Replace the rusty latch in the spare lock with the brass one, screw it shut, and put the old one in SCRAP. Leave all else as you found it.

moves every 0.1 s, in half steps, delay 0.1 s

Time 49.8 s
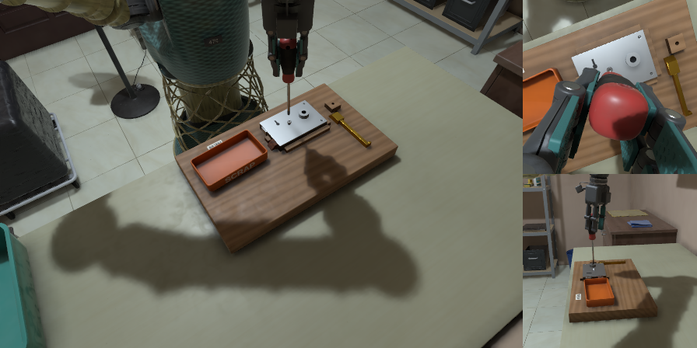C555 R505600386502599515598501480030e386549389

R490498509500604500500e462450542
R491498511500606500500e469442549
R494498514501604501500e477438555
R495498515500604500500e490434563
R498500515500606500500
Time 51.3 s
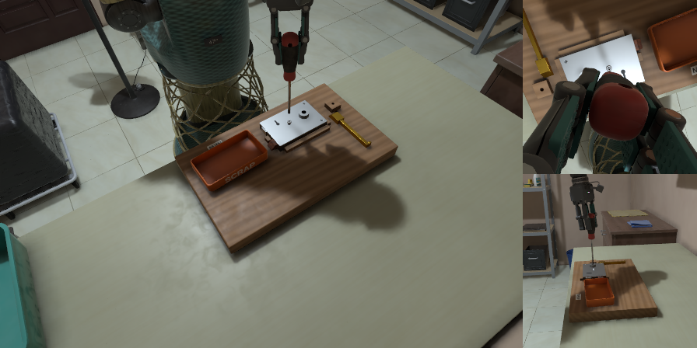C555 R507600394498599485401501516030e406501453

R513500494500610500500e601504570
R510500491499608501500e597512560
R508500488499610501500e592520549
R506500486500604500500e576522534
R502500487500594500500e544516504
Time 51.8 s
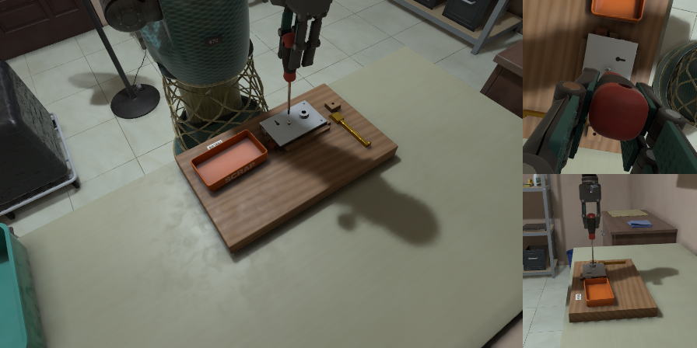C555 R510599391486599494466500594030e433502471

R499500487500586500500e514510479
R498500489499572499500e493506466
R498500491500554500500e482502465
R497498497500530500500e487500477
hold
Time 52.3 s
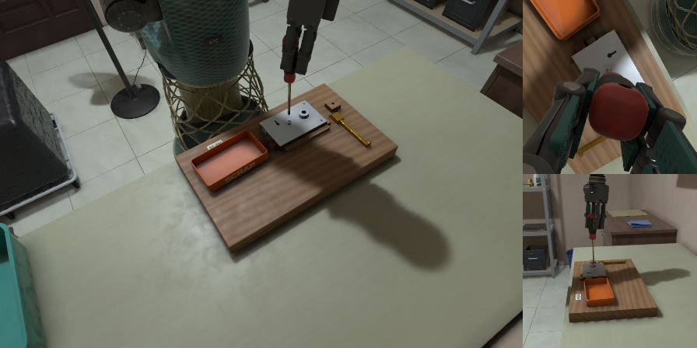C555 R510599388485599504531501595030e437505466

hold
hold
R501514501
R500528503501500499500
R500526500
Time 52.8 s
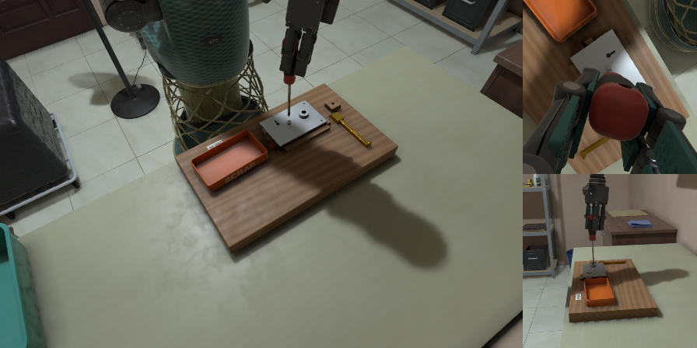C555 R510602389485599504533501595030e436505465

R499518499
R499514501
R501514501500496500500
R501510504500478500500
R501508507500454500500
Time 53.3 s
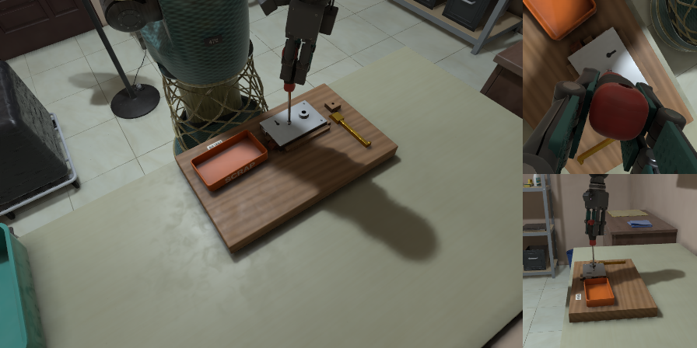C555 R510606389485599504530501595030e437506464

R501508510500424500500e458492471
R499508514501400501500e440490457
R496508514503392500500e427492450
R494508514504390499500e418496442
R491508514506388500500e411502432
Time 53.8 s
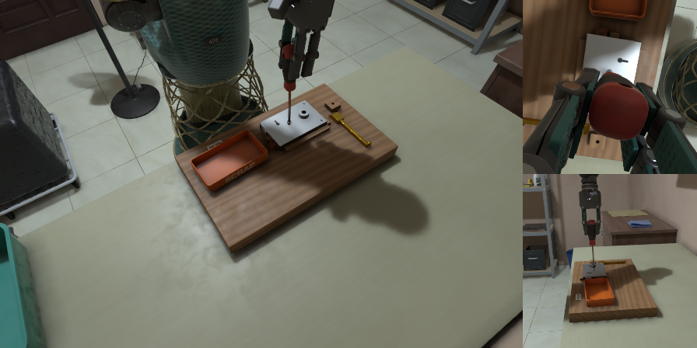C555 R510606392487599490450502587030e426503459

R488506511506390500500e408510422
R485506508504390502500e407518415
R484506506504388502500e406528407
R484506501504388502500e407540400
R485506498503388503500e412552396
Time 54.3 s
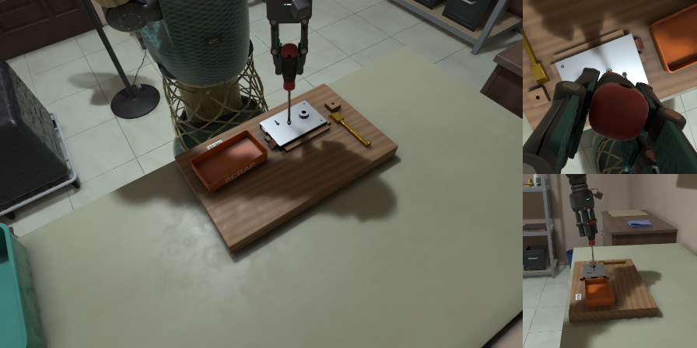C555 R506606394501599483400501499030e401505441

R485506495503390503500e419562393
R486506491503390503500e427572396
R488506487503392503500e440578401
R491504487503394503500e452580408
R494504487500410503500e470570425
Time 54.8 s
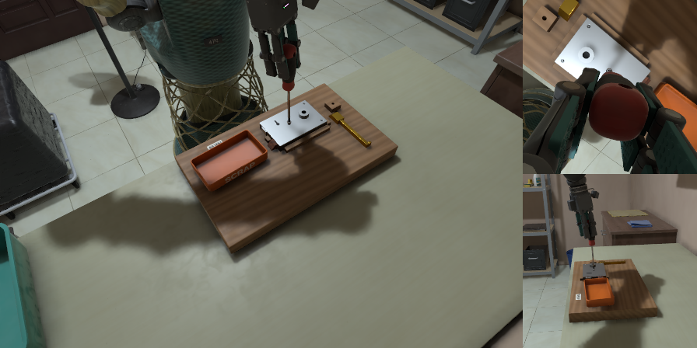C555 R503606392514599492449500414030e380522415

R496506490500430503500
R497506494500460503500
R499506499500484503500
R500506500500496503500
hold
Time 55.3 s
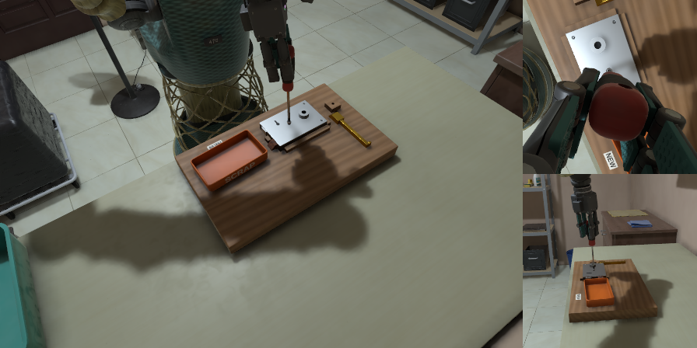C555 R502606391516599499491500400030e374533403

R500504500
R501496501500506503500
R504488502500510503500
R504470502500508503500
R501458501500506500500
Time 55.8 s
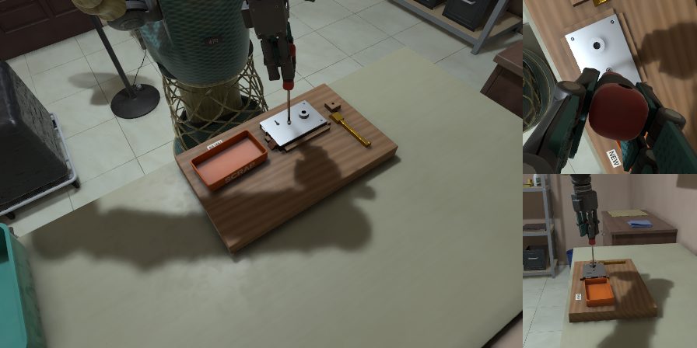C555 R503604391515599498486500401030e375532404

R503456500500520500500e502482520
R506460497500540500500
R513474499500554500500
R514486501500564500500e529456547
R514492498500566500500e533458548
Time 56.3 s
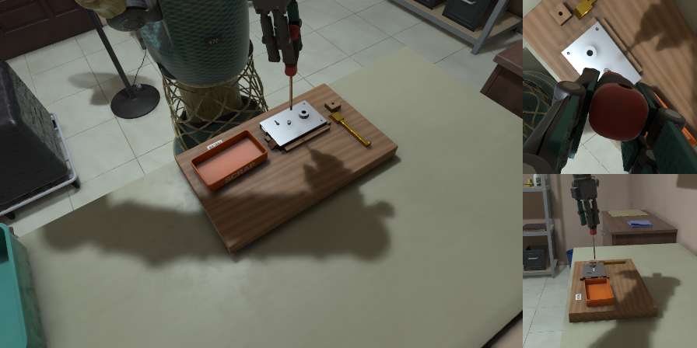C555 R505595391513599494454501411030e378524412

R514496498500568500500e538458552
R517496498500568500500e544460552
R517496495500566500500e547462552
R516496494500566500500e550466552
R516496494500568500500e553472552
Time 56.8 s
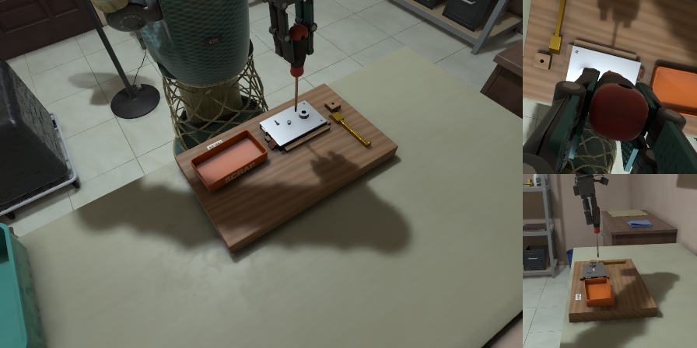C555 R509594389507599487410500457030e390513426

R517498492499568499500e556476550
R518498490499566499500e559480547
R516498488501566499500e559484541
R516496485501566499500e556490535
R514496479502568496500e551494529
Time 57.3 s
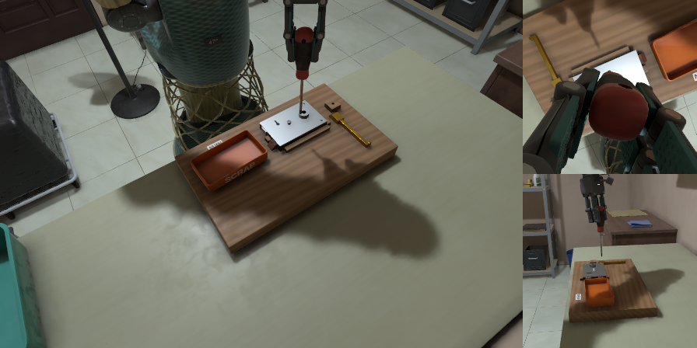C555 R513593386498599486402501521030e405507438

R512496478503568494500e546498524
R507496475506566492500
R504496469508564490500
R498496462513562485500
R491498454518558478500e480512466
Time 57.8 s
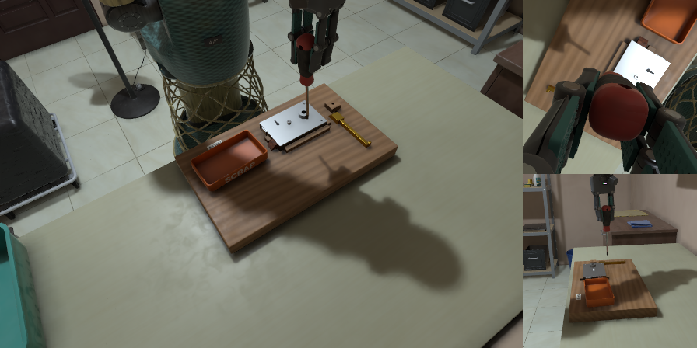C555 R516592379498600494434503575030e417507444

R476504438524546467500e434520433
R463512426528530453500e391530407
R453526421530514443500e374540406
R451542425527504438500e378550413
R457558431524500438500e385562412
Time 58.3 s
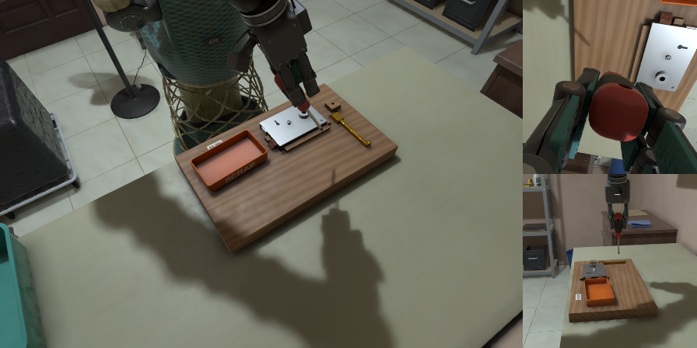C555 R507596361537592515462500592030e397513426

R459570437524498438500e394580404
R463584444524498440500e406596402
R470592452523498442500e420610402
R479594462520498447500e427626404
R487592471518500454500e445626415
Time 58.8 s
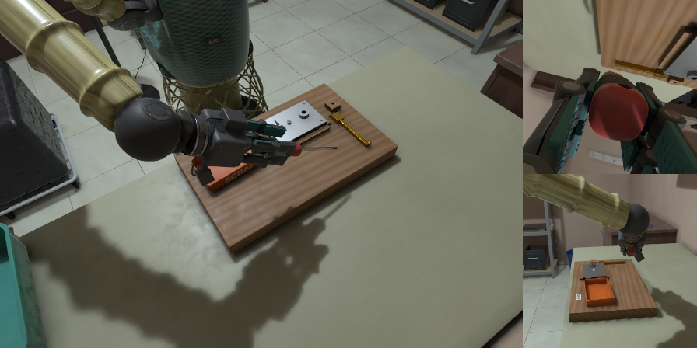C555 R498618345579552533462500592030e371536401

R493584477516500461500e461616430
R498574483513500467500e470610440
R499566490508500479500e481586458
R500558497503500489500
R501544501
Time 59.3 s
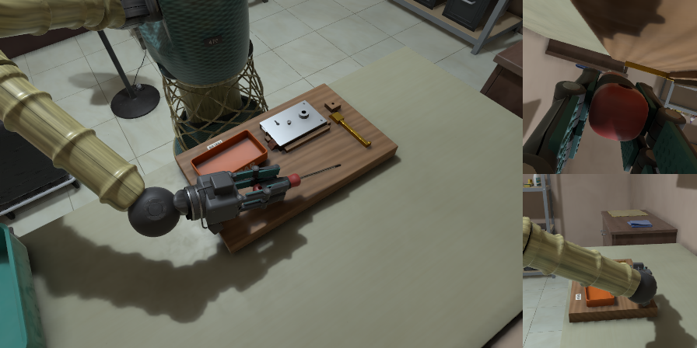C555 R496639340590523537462500592030e361566383

R501534501
R501522501
R501514501
hold
hold
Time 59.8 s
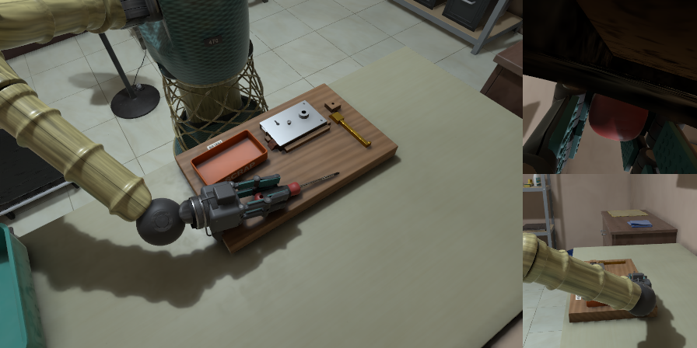C555 R497646340590522537462500592030e361572380

R501502501501500501519
hold
R501502501
R500500500499500501500
R500494500
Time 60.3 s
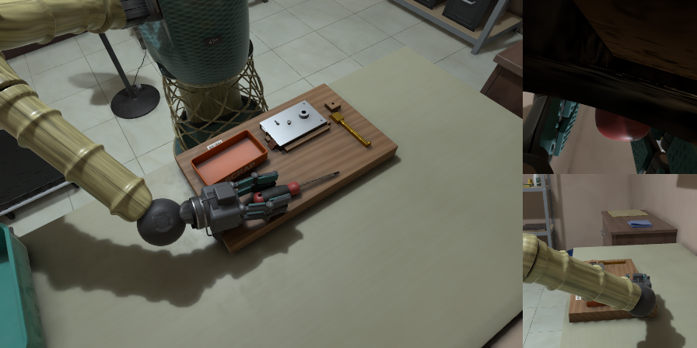C555 R497646340590522537462500592049e361573380

R499484501
R500462503
R501434501
R504418510490496509500
R506418524472488523500
